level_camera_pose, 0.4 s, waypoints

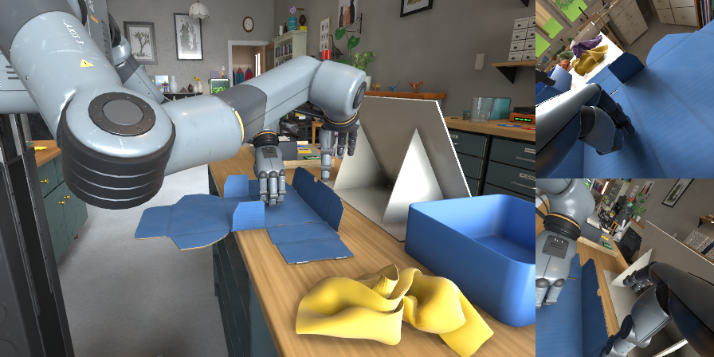R 135 163 707, 1 96 29, 33 -28 90, 96, tips 17 -13 122, 29 104 124, 6 107 125, -18 107 121. L -7 280 778, 0 100 -1, -22 1 98, 0, tips 13 -46 119, 23 -45 122, 6 -54 123, -13 -51 121. Base. Camera 1096, 0 27 96, 100 1 0
R534541427501596529533472590096t500500500i500500500m500500500r500500500 L498570445500600499478501598000t500500500i500500500m500500500r500500500 B500500500

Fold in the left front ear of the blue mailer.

R537541426497592540509461591096i500501500 L498573446500600500478500598000t508475486i498516491m500508497
